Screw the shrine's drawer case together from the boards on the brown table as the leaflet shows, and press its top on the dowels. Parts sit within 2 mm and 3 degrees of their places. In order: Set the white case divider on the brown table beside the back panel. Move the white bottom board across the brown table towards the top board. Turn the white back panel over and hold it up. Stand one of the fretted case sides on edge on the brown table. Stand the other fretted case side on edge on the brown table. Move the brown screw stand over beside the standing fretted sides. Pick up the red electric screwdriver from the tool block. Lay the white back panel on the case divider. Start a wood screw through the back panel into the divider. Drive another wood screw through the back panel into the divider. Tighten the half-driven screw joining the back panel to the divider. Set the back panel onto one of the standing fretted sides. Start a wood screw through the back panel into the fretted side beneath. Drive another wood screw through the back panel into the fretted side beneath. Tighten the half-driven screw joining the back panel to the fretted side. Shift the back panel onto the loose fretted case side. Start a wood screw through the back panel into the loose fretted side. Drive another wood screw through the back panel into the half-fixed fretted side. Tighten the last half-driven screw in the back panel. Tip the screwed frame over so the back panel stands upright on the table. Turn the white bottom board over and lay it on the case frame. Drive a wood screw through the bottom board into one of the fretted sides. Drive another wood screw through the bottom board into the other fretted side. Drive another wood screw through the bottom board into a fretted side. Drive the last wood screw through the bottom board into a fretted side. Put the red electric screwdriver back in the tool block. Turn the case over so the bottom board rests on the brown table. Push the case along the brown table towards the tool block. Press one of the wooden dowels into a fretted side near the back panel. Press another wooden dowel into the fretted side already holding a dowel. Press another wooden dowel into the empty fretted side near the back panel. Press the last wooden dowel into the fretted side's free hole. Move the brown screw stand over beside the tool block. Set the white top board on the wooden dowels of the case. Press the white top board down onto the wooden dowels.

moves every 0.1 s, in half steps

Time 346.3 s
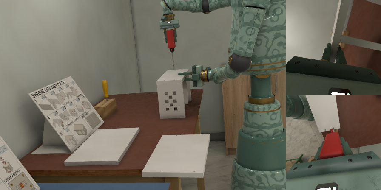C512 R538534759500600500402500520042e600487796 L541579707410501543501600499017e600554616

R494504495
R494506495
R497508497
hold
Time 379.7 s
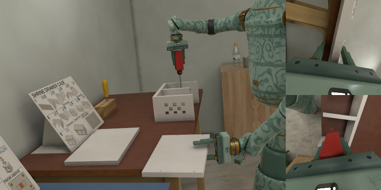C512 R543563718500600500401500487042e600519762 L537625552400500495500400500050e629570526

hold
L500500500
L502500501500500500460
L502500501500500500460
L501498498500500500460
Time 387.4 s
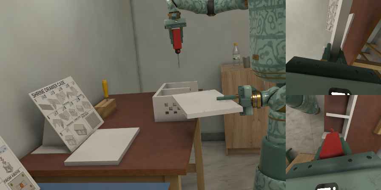C512 R543533718500600500401500487042e601491761 L566588579402502519502600499017e666547528

R501468498e501460498 L503464500e499464510
R500480500e503474500 L502478501e498478512
R502492501
L500494500
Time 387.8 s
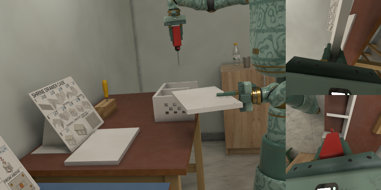C512 R543530718500600500401500487042e602486760 L566584580402502519502600499017e666542530

hold
hold
hold
B502497497
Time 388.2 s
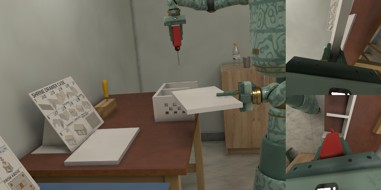C512 R543529718500600500401500487042e602486760 L566584579402502519502600499017e666542530

B506489488
B513478475
B519468462
B523460454
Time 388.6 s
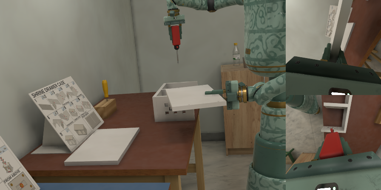C512 R543529737500600500400500495042e604486771 L555584597404502527502600499017e653542537

B525456449
B525455449
B523459453
B520466461
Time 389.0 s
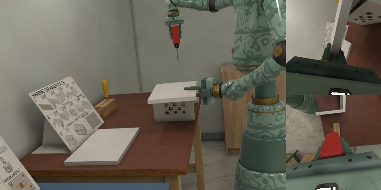C512 R547530770500600500400500509042e613486795 L538584629408502540501600499017e627542556

B515475472
B508487485
hold
hold
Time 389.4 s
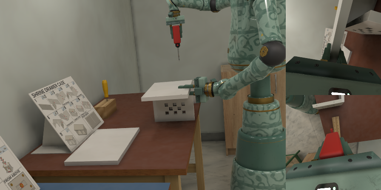C512 R549529778500600500401500513042e616486803 L535584638410502544501600499017e618542564

hold
hold
hold
hold
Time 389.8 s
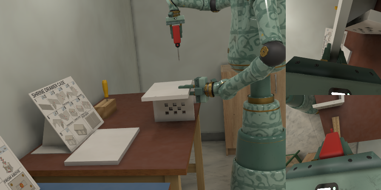C512 R549530778500600500401500513042e616486803 L535584638410502544501600499017e618542564

hold
hold
hold
hold
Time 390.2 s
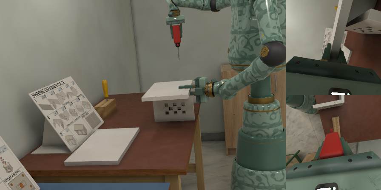C512 R549529778500600500401500513042e616486803 L535584638410502544501600499017e618542564

R504510508 L503494500500500500500
R504526517500502500500 L501494498
R505550531500504500500
R507570545500504500500
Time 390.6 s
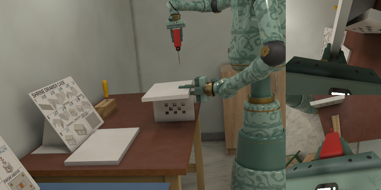C512 R549538782500600500401500515042e618488803 L535584638410504544503600498017e618542563

R507584553502504501500
R507588556502504501500
R509590555502506501500
R508588552
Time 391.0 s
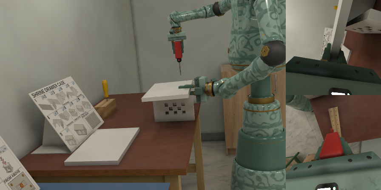C512 R550557794500600500402500519042e622493804 L535584638410504544503600498017e618542563

R506580542502504501500
R505568528
R504548514
R503528503
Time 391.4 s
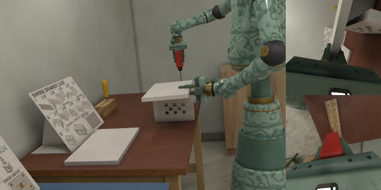C512 R551570799500600500402500520042e622498802 L535584638410504544503600498017e618542563

R501510498500500500500
R501500498
hold
hold
R501504498
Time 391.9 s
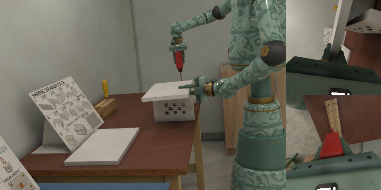C512 R551571799500600500402500520042e621498802 L535584638410504544503600498017e618542563

R501510498
R501518498
R501520498
R501518498
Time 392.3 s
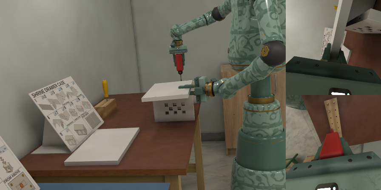C512 R551575799500600500402500520042e621500801 L535584638410504544503600498017e618542563

R501510498
R503504500
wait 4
R500496500
hold
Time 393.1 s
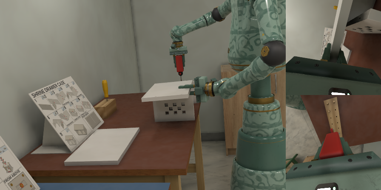C512 R551577799500600500402500520042e620501801 L535584638410504544503600498017e618542563

R500496500
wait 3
R501500498
R501502498
R501504498
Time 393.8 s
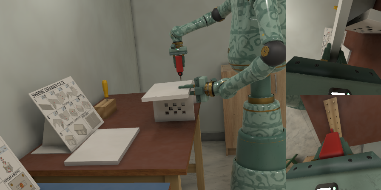C512 R550578799500600500402500520042e620501801 L535584638410504544503600498017e618542563

R503504500
hold
R500500500
R500502500
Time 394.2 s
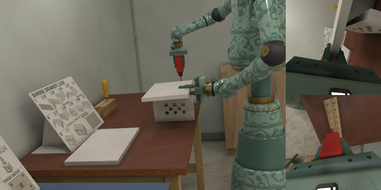C512 R550578799500600500402500520042e620502801 L535584638410504544503600498017e618542563

hold
hold
R501490498
R501474498 L502494501
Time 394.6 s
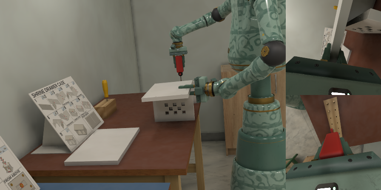C512 R550577799500600500402500520042e620502801 L535584638410504544503600498017e618542563

R500446500
R500424497
R495416478
R489418457
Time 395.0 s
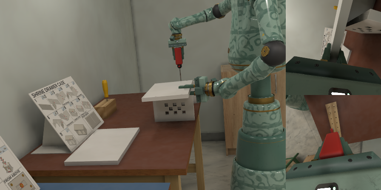C512 R550563796500600500402500520042e621496803 L535584638410504544503600498017e618542563

R480424431
R474428410
R470430396
R469430395
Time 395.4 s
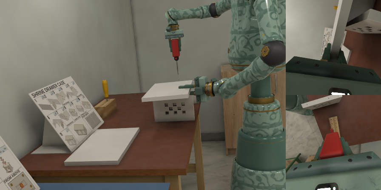C512 R545550780500600500402500520042e615494801 L535584638410504544503600498017e618542563

R471430394
R471430394
R472432397
R474436404499500502500
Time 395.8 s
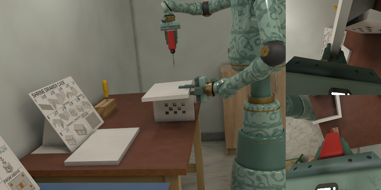C512 R538535756500600500402500520042e601491796 L535584638410504544503600498017e618542563

R480450428
R489468454
R497484479
hold
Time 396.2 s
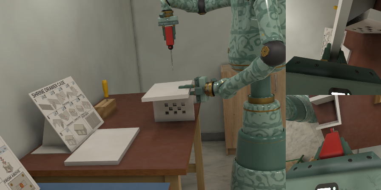C512 R536529747500600500402500520042e593487791 L535584638410504544503600498017e618542563

hold
hold
L504494511
L508494528
L513494553503500505500
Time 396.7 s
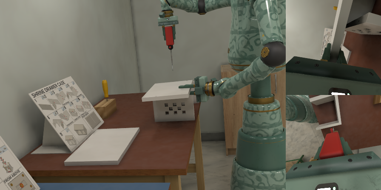C512 R536529747500600500402500520042e593487791 L535584640410504544503600498017e619543565

R502496501 L516494571
L518494584505500507500
L520494588
L521494589
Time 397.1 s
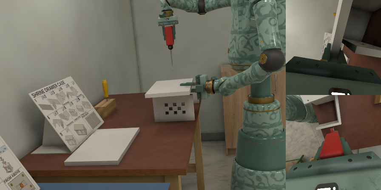C512 R536529748500600500402500520042e593487791 L539584657410502543501600498017e620550577

L523494588505502504500
L521494586506502505500
L520494588
L521496589
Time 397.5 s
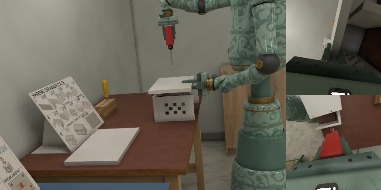C512 R536529748500600500402500520042e593487791 L542584673410501544501600499017e621555592

L520496585503500505500
L517500572505502507500
L514506554
L508512531
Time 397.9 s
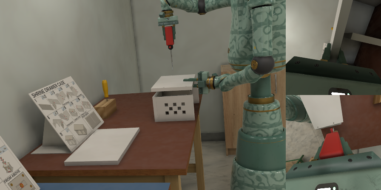C512 R536529748500600500402500520042e593487791 L546586692410500544499600500017e621557606

L504510511
hold
hold
hold
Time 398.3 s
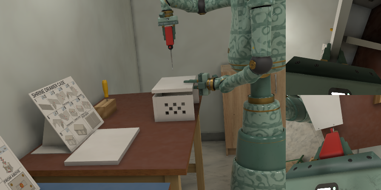C512 R536529748500600500402500520042e593487791 L546588693410500544500600500017e620557608

L502500501
L503506503503502503500
L505508504503504503500
L503508503503504503500
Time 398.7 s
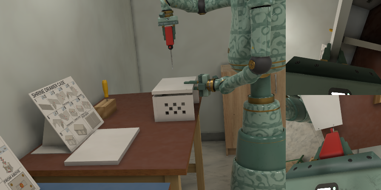C512 R536529748500600500402500520042e593487791 L547589694411500545500600500017e619557608

L502502501
hold
L501494498502500504500
hold
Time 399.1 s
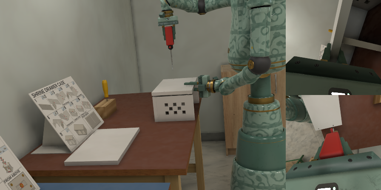C512 R536529748500600500402500520042e593487791 L547591694412501547501600500017e619557608

hold
L503494500503500503500
hold
L503494500503500500500
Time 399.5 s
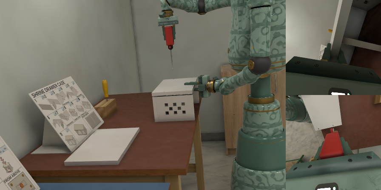C512 R536529748500600500402500520042e593487791 L547591694412501547502600500017e619557608

hold
hold
L504494495
L504494493502498504500
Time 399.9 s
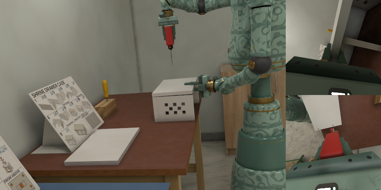C512 R536529748500600500402500520042e593487791 L547591694412503547503600500017e619557608

L505494488502496504500
L504492485503494505500
L504494485505494504500
L503494487502496504500
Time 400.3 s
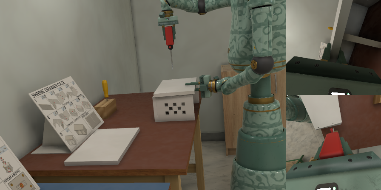C512 R536529748500600500402500520042e593487791 L548591691410502543503600500017e621557607

L503494487502496504500
L503494487502496504500
L502496491
L503500497
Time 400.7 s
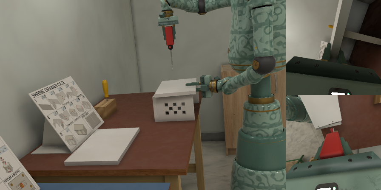C512 R536529748500600500402500520042e593487791 L548591689409503541503600499017e623557606

hold
hold
hold
hold
L501496498
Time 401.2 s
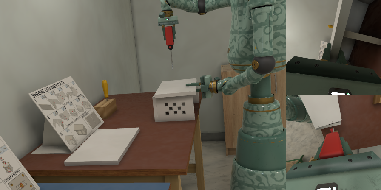C512 R536529748500600500402500520042e593487791 L548592689409502541502600500017e623557607

L501502498502500501500
L500504500498500499500
L500504500
L501506498498500496500
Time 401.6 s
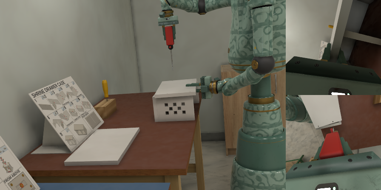C512 R536529748500600500402500520042e593487791 L548592689409501541501600500017e622557607

L501506498
L501508498497500495500
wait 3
L501504498498500496500
L501500498
L501494498500500497500
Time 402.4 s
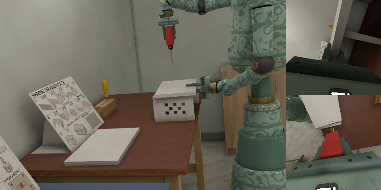C512 R536529748500600500402500520042e593487791 L548592689409502541502600500017e622557607

L501486498500500500500
L501484498503500503500
L503484500
hold
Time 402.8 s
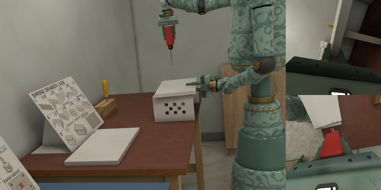C512 R536529748500600500402500520042e593487791 L548591689409503541504600500017e623557606

L500490500
hold
hold
L499492504
